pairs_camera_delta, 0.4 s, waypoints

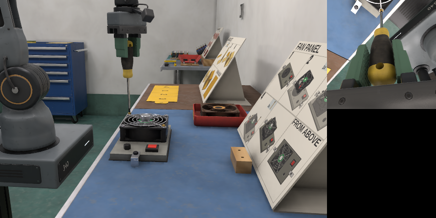R -97 -154 823, -1 97 25, -68 18 -71, 31. Base. Camera 288, 1 -97 -25

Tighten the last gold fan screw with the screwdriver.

position x=+0 y=+4 z=+1 rotation rx=-0.1 ry=+24.2 rz=+6.3 grip=-10 | base forward=+0 left=+0 turn_left=+0.0
